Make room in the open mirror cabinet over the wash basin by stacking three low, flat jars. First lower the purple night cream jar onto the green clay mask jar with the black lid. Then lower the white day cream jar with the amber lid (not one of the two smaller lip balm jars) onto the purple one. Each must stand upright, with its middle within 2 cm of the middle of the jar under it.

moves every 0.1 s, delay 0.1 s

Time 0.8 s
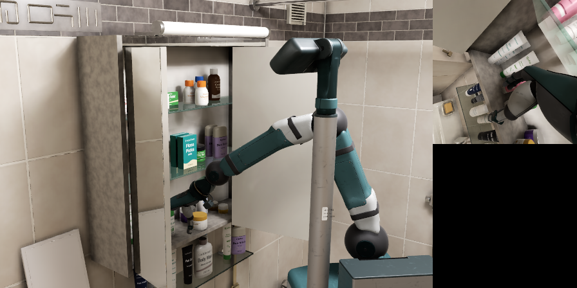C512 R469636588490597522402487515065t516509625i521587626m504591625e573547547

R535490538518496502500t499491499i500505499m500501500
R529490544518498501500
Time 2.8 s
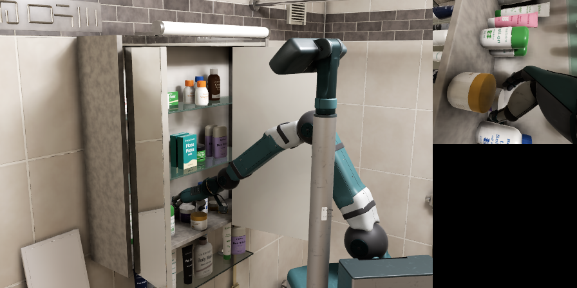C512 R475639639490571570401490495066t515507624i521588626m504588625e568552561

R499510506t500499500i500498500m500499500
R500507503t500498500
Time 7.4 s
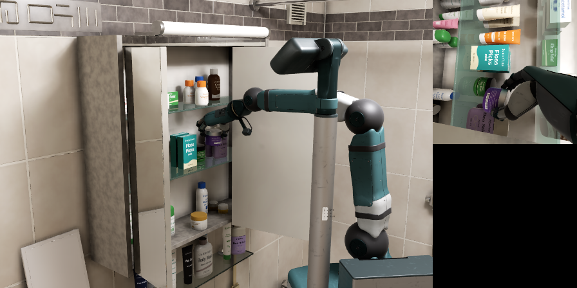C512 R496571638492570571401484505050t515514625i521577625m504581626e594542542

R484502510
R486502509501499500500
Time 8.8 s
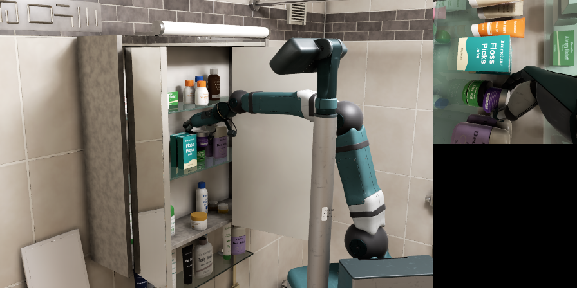C512 R485573645491570571401483504056t515511625i521580625m504584626e584544550

Rm500499500
hold
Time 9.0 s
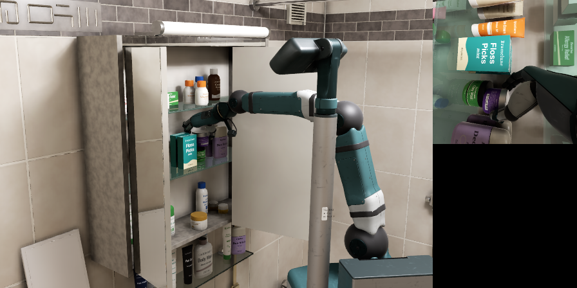C512 R485573645491570571401483504063t515508625i521585625m504587626e584544550

hold
R502498499501500501500m500500499
R503497498502500503500
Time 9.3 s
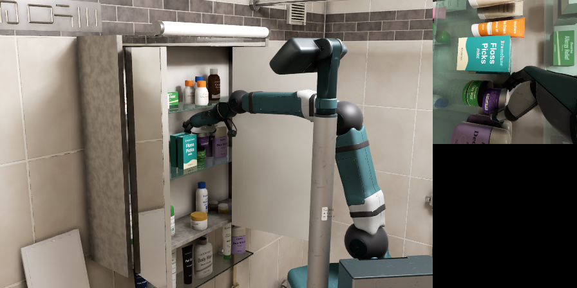C512 R485573645491569571402483504062t515508625i521585625m504585626e584544550

R504496497503501505500
R504495496503501505500
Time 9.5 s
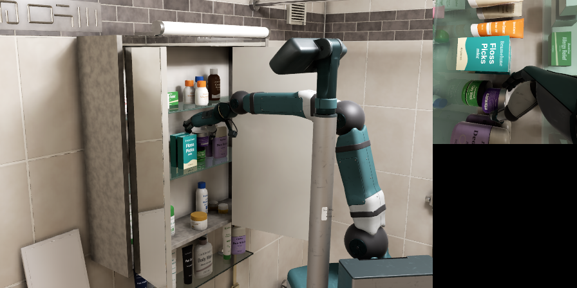C512 R486572645490568573402481504062t515508625i521585625m504586625e585544549

R504495495503500505500
R504496494503500505500
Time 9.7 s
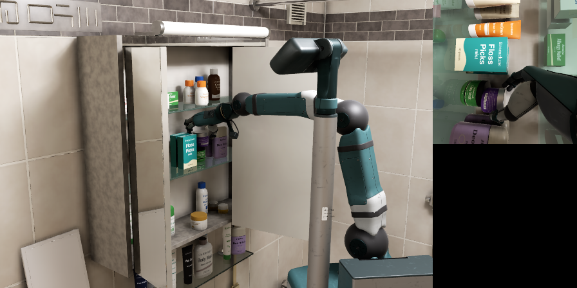C512 R486571644487566574403477504063t515508625i521585625m504586625e587543548

R505496493504500506500
R508496491505500506500
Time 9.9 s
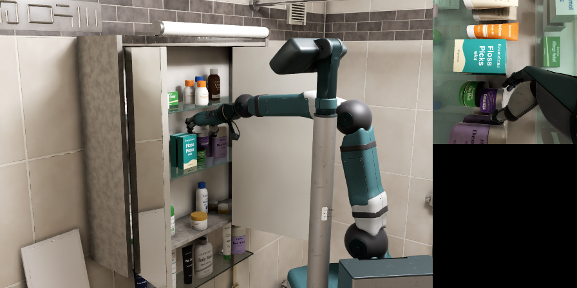C512 R487571643485564576404473503063t515508625i521585625m504586625e589543546

R514496487506500507500
R521497482506500508500t500494500i500507500m500506500
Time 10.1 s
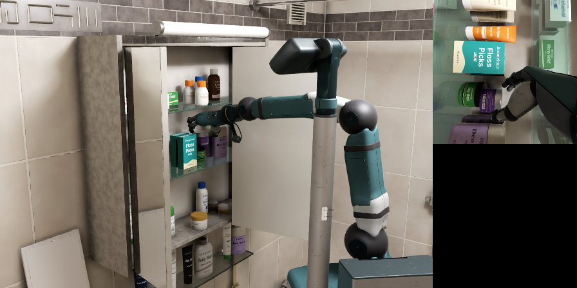C512 R489570641482560578405469502063t515508625i521585625m504586625e592542544

R527502477507500508500
R530510474508500507500t500494500
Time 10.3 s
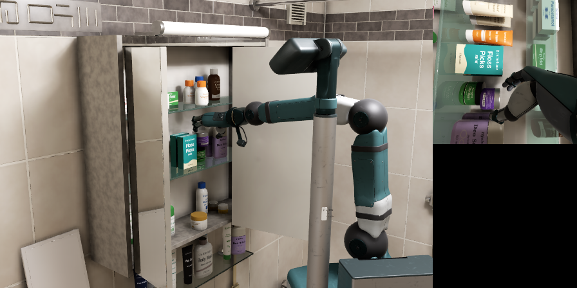C512 R493569637479555581407463500068t515505625i521589625m504589625e597542539

R524523474508498505500
R514535474509497502500
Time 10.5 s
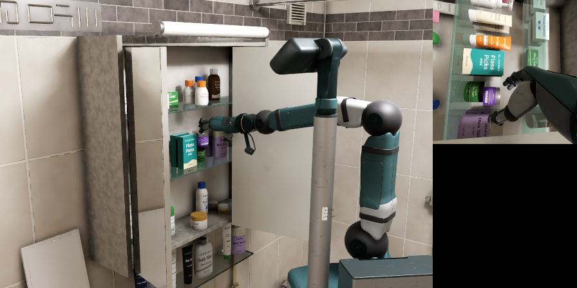C512 R499571631476548584409459497074t515502625i521592625m504591625e603542534

R506544474511495499500
R503549472512494497500
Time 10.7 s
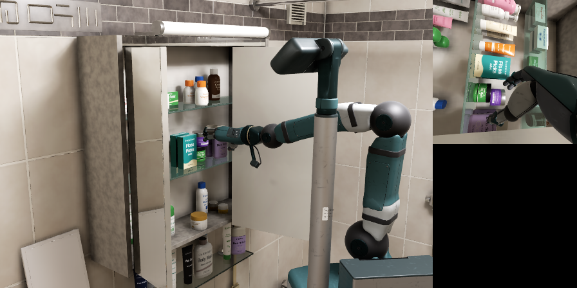C512 R501579626473542586410458492076t515501625i521592625m504592625e607542530

R503549471510494495500
R504548471509494493500
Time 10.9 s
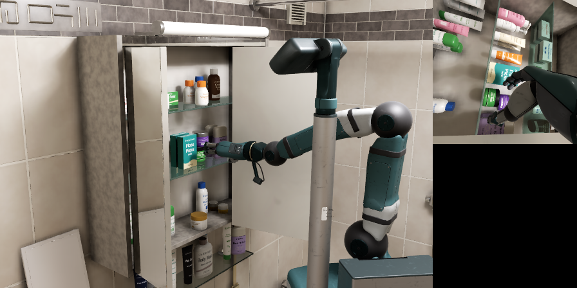C512 R501589620470535589409461485076t515501625i521592625m504592625e608542530

R498547479507495492500
R490548489506495491500
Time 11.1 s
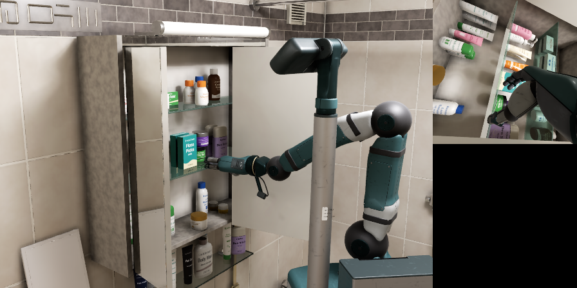C512 R502599614468531589408467479076t515501625i521592625m504592625e608542531

R481549498506496491500
R476551504507496491500
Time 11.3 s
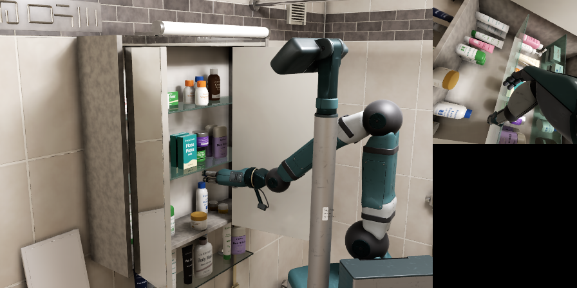C512 R501606613467530590407472476076t515501625i521592625m504592625e603542534

R475550507507497493500
R478548506507497495500
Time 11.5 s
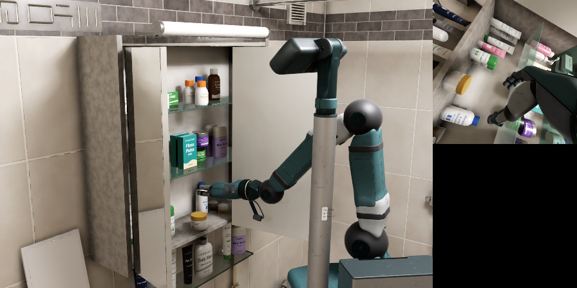C512 R495619614467527590406481471076t515501625i521592625m504592625e594542541

R484540505506498496500
R490529503505499497500
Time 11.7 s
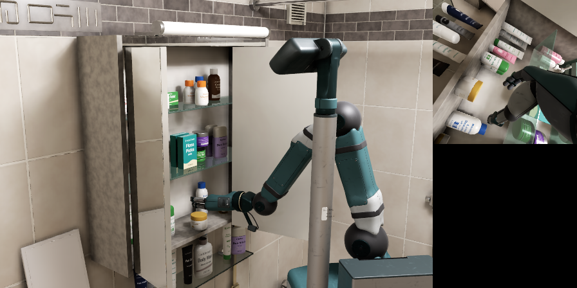C512 R490628616466524591406486469076t515501625i521592625m504592625e582544548

R495515501503499499500
hold
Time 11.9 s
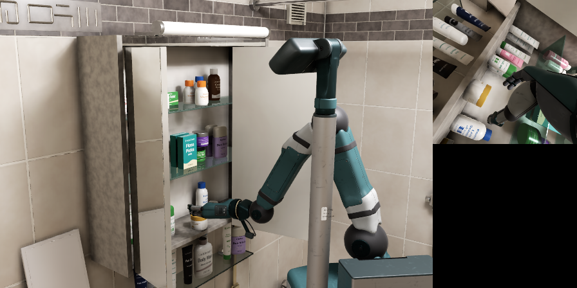C512 R488633616466522591406489468076t515501625i521592625m504592625e575547552

hold
hold
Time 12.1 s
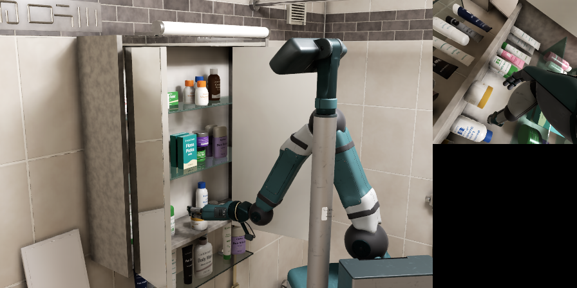C512 R488634616466521592406489467076t515501625i521592625m504592625e574548553

R498507503501500500500
R495515507502500500500
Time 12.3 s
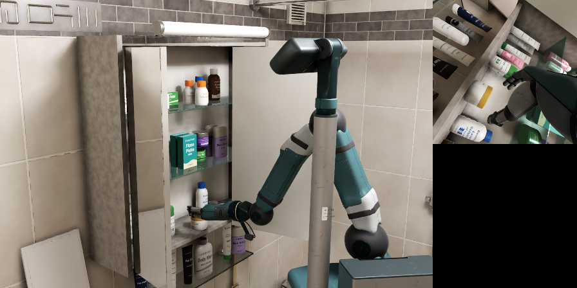C512 R488634616466521592406489467076t515501625i521592625m504592625e574547553

R491523513503501499500
R490525516503501499500
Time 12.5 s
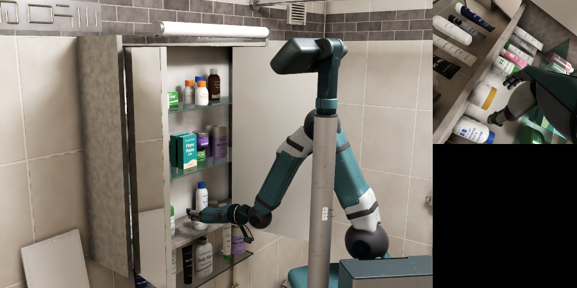C512 R487637618466520592406489468076t515501625i521592625m504592625e571549555

R493521516502502499500
R496514512
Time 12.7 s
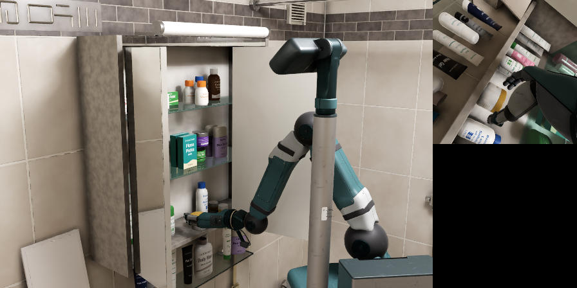C512 R485643622467518593406491468076t515501625i521592625m504592625e565553559

R499507506
R500502502
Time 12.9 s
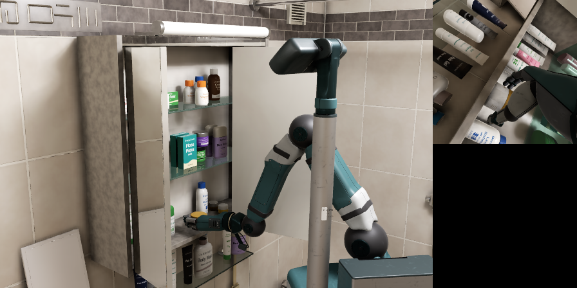C512 R484645624468518593405491469076t515501625i521592625m504592625e562555562

hold
R500500500t500505500i500494500m500494501
Rt500511500i500488500m500488501
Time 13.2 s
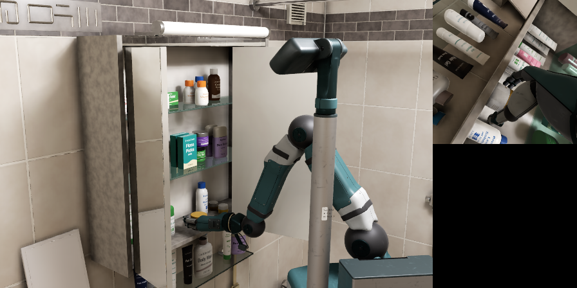C512 R484645624468518593405491469076t515501625i521592625m504592625e561556563

Rt500511500i500488500m500488500
Rt500510500i500489500m500489500
